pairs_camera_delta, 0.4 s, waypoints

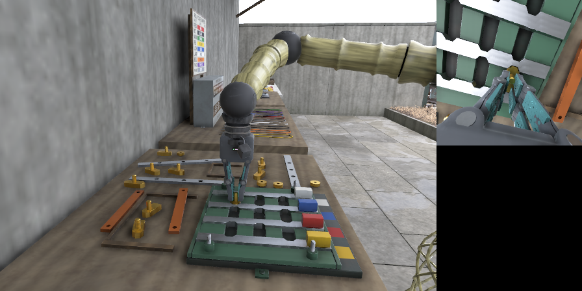R 46 116 820, -1 97 25, -99 -4 12, 11. Base. Camera 373, 1 -97 -26

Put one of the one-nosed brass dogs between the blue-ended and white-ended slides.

position x=+0 y=+0 z=+0 rotation rx=+0.1 ry=+0.0 rz=+0.0 grip=+14 | base forward=+0 left=+0 turn_left=+0.0
